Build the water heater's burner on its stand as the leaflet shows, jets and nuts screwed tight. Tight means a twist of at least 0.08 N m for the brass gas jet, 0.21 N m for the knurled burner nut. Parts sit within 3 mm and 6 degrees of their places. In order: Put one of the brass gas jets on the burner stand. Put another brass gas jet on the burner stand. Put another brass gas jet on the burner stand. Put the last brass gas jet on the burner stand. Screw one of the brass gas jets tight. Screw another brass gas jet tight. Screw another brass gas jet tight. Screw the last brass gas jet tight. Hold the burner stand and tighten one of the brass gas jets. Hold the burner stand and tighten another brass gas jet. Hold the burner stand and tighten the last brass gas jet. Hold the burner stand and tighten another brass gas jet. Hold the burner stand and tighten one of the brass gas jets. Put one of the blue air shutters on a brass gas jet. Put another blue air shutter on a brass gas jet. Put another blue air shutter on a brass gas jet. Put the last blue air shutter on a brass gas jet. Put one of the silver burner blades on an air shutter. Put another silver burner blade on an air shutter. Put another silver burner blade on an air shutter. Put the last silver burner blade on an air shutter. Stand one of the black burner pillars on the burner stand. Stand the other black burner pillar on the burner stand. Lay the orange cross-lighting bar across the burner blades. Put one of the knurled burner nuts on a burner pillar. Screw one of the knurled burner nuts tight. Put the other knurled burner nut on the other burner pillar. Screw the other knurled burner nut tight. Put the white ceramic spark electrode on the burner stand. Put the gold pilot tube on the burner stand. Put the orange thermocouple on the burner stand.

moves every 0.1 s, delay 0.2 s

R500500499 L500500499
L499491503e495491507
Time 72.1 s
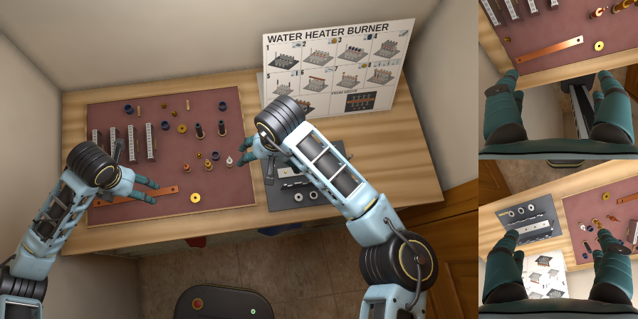C573 R516699311500600500401500513112t519434631i519566631m481566631r481434631e563653251 L430716296500600500599500487112t519566631i519434631m481434631r481566631e389689238

L496476509e489478516
L490462520e486464526
L484453531e488456531
L479450536e490453531
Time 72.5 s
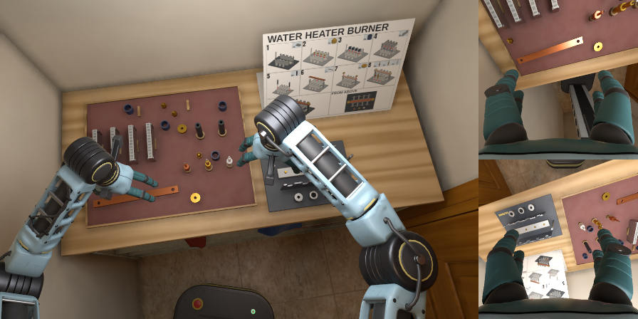C573 R516698311500600500401500513112t519434631i519566631m481566631r481434631e563653251 L430712298500600500599500487112t519566631i519434631m481434631r481566631e388686240

L500501498
hold
hold
hold
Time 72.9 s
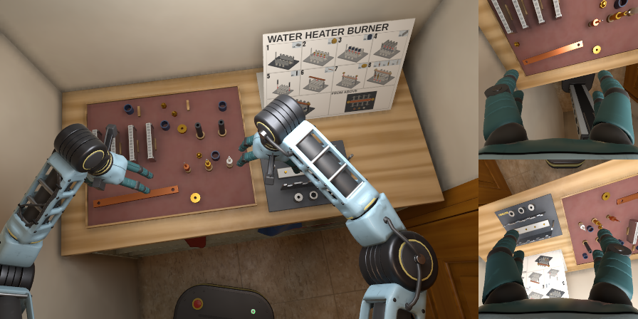C573 R516698311500600500401500513112t519434631i519566631m481566631r481434631e563653251 L428707301500600500599500487112t519566631i519434631m481434631r481566631e386681244

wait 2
B501499496
B503498486
B506496473
B509495460
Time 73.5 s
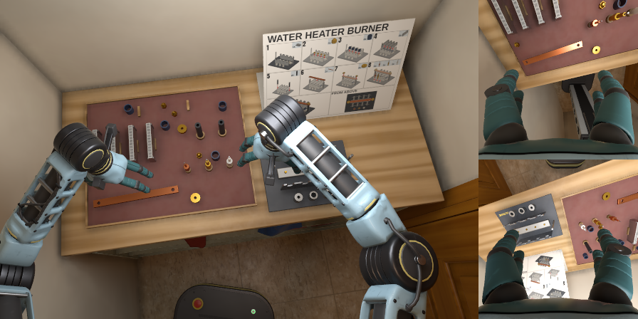C573 R518698311500600500401500514112t519434631i519566631m481566631r481434631e565653250 L430707302500600500599500486112t519566631i519434631m481434631r481566631e387681246

B511492449
B513491439
B514489430
B516489424
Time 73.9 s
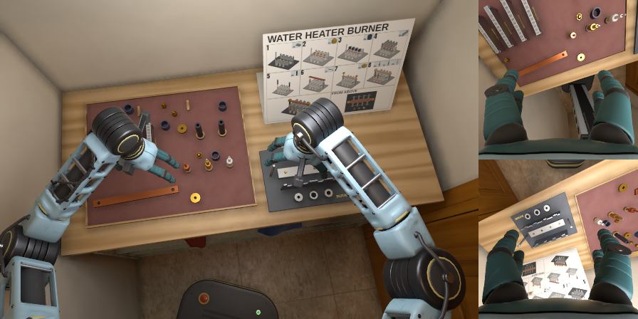C573 R540698308500600500404500527112t519434631i519566631m481566631r481434631e577653242 L451707312500600500596500473112t519566631i519434631m481434631r481566631e401681262

B517488420
B517488419
B517487419
L500500498 B516488422
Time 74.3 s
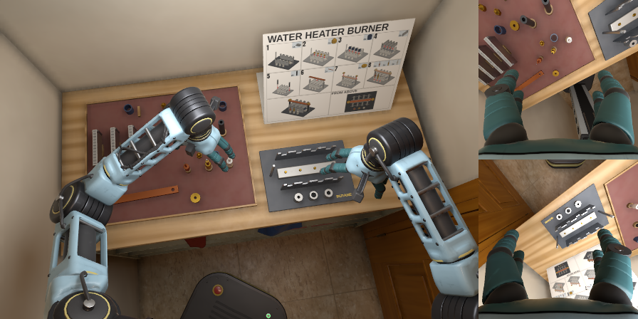C573 R573698298500600500412500548112t519434631i519566631m481566631r481434631e595653225 L487707321500600500588500452112t519566631i519434631m481434631r481566631e427681283

B515489427
B514490434
B512491443
B510493454
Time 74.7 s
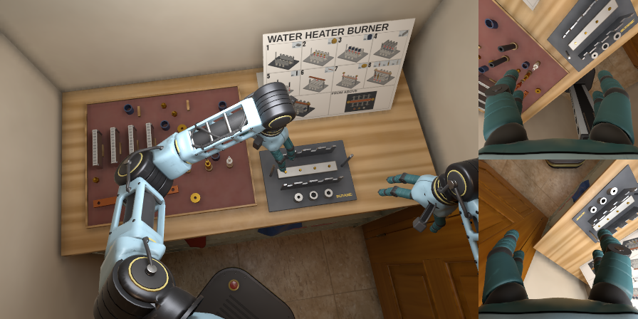C573 R602698280500600500424500565112t519434631i519566631m481566631r481434631e608653205 L523707321500600500576500435112t519566631i519434631m481434631r481566631e456681297

B507495467
B505497480
hold
hold
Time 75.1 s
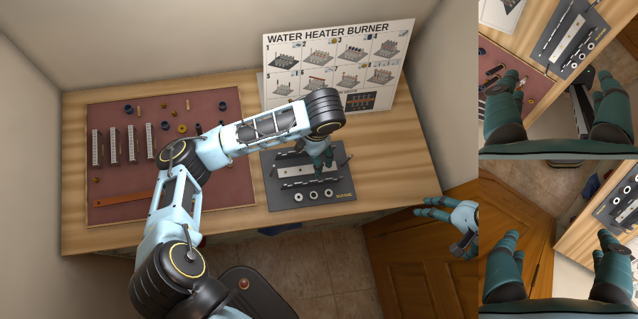C573 R615698270500600500431500573112t519434631i519566631m481566631r481434631e613653194 L540707319500600500569500427112t519566631i519434631m481434631r481566631e471681302

hold
hold
hold
hold
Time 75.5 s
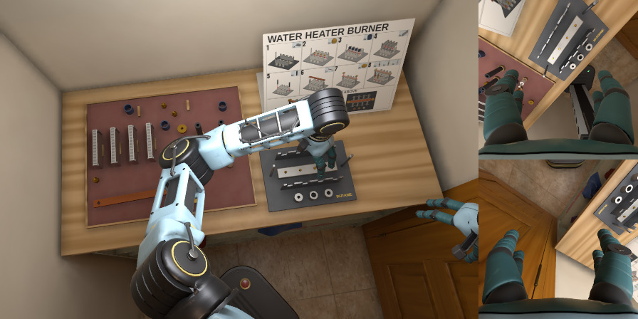C573 R614698270500600500431500573112t519434631i519566631m481566631r481434631e613653194 L540707319500600500568500427112t519566631i519434631m481434631r481566631e471681302

Le495490507
Le489476515
Le485462521
Le484456521
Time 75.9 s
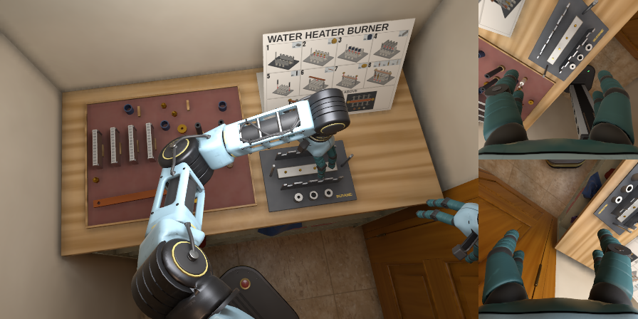C573 R615698270500600500431500573112t519434631i519566631m481566631r481434631e613653194 L540707319500600500568500427112t519566631i519434631m481434631r481566631e470678303

Le486455519
Le489456516
Le492457513
Le493460510
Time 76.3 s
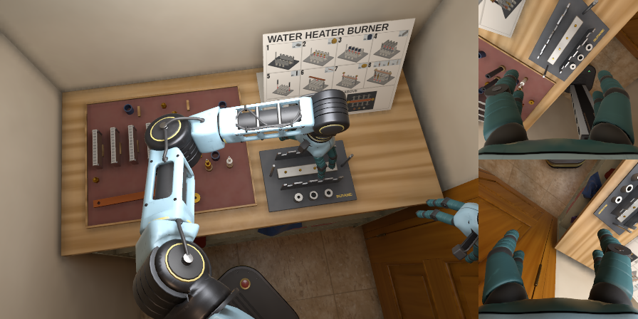C573 R615698270500600500432500573112t519434631i519566631m481566631r481434631e613653194 L540707319499600501568501427112t519566631i519434631m481434631r481566631e466668309

Le496461508
Le498463506
Le500462505
Le503463504
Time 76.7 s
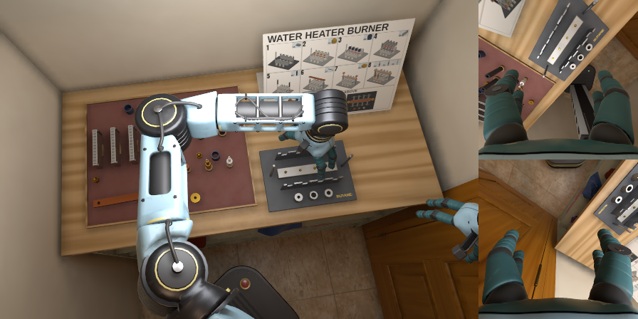C573 R615698270500600500432500573112t519434631i519566631m481566631r481434631e613653194 L540707319500600500568500427112t519566631i519434631m481434631r481566631e464654312

Le502471502
hold
hold
hold
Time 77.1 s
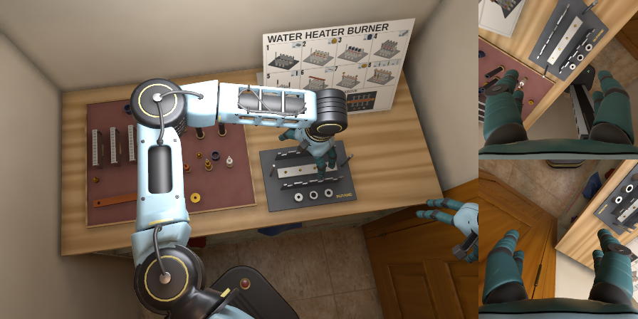C573 R615698270500600500431500573112t519434631i519566631m481566631r481434631e613653194 L540707319500600500569500427112t519566631i519434631m481434631r481566631e464641314

hold
L492501504500501500500t500494500i500506500m500506500r500494500
L483501509501502499500t500488500i500512500m500512500r500488500
L473501515501503499500t500488500i500512500m500512500r500488500
L466501519502504498500t500489500i500511500m500511500r500489500
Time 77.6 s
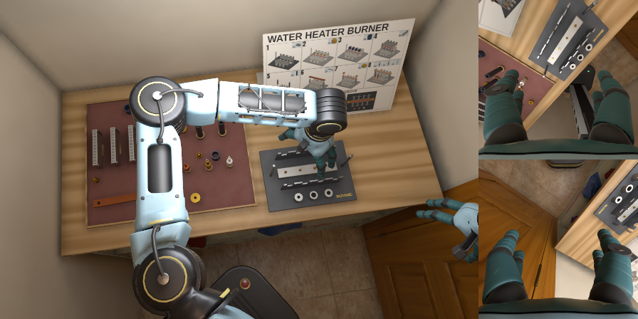C573 R615698270500600500431500573112t519434631i519566631m481566631r481434631e613653194 L539707320500600500568500427109t519562631i519437631m481437631r481563631e463641313

L461502522502504498500t500489500i500511500m500511500r500489500
L459502524502505498500t500489500i500511500m500511500r500489500
L458503524502505498500t500489500i500511500m500511500r500489500
L458503525502505498500t500489500i500511500m500511500r500489500
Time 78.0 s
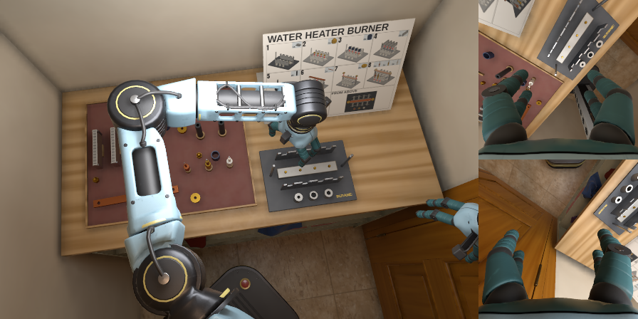C573 R615698270500600500431500573112t519434631i519566631m481566631r481434631e613653194 L528707326502600502565500424079t519547631i519451631m481451631r481549631e451641310

L457503525502505498500t500489500i500511500m500511500r500489500
L457503525502504498500t500488500i500511500m500511500r500489500
L457502524502505499500t500488500i500512500m500512500r500488500
L458502524502505498500t500488500i500512500m500512500r500488500
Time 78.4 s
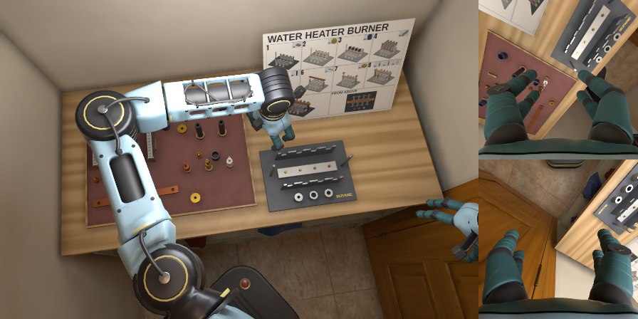C573 R615698270500600500432500573112t519434631i519566631m481566631r481434631e613653194 L516708333505600503561499421056t519535631i519463632m481463632r481537631e442642307

L458502524502505498500t500494500i500512500m500512500r500488500
L458503524502504498500t500496499i500506499m500506499r500494499e478502484
L458503525502504498500t500496499i500504499m500504499r500496499e481503485
L458502525502505498500t500492498i500510497m500510497r500490497e484503486
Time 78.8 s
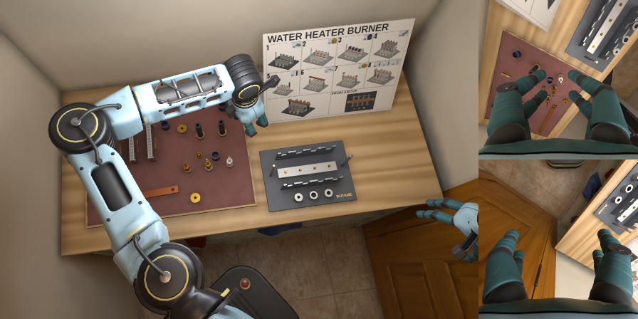C573 R615698270500600500431500573112t519434631i519566631m481566631r481434631e613653194 L501709342508600505556500417027t519521631i519478632m481478632r481522632e431641299

L458502525502505498500t500498500i500504499m500504499r500496499e486502487
L458502524502505498500t500502501i500500501m500500501r500500501e488501488
L458503524502505498500t500504501e490501489
L457503524502505498500i500497501m500497501r500503501e492501491
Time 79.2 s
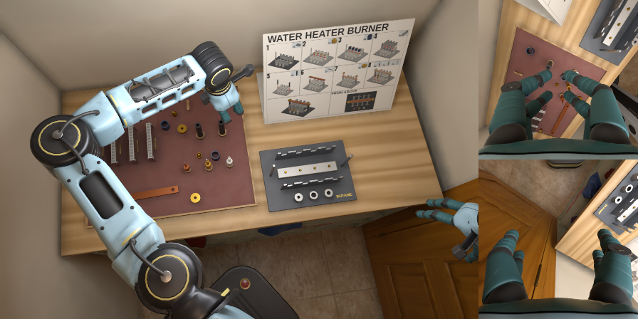C573 R615698270500600500431500573112t519434631i519566631m481566631r481434631e613653194 L489709350510599506552500415014t519515630i519484630m481484630r481516630e427642296

L457503524502505498500e494501493
L457504524502504498500e496502495
L458504524502504498500
L459505524502504498500
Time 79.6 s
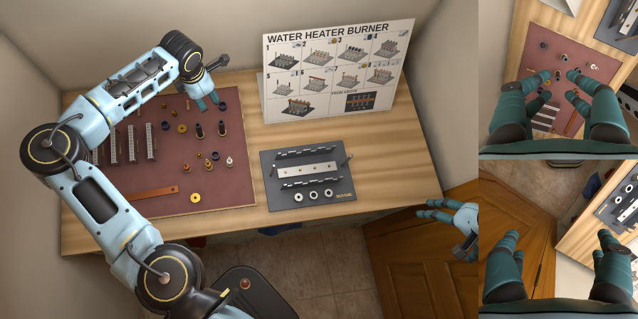C573 R614698270500600500431500573112t519434631i519566631m481566631r481434631e613653194 L473710359514599507546500411022t519519631i519481631m481481631r481519631e423643292

L461506522502504498500
L464507520501504498500
L468507518501504498500
L473507515
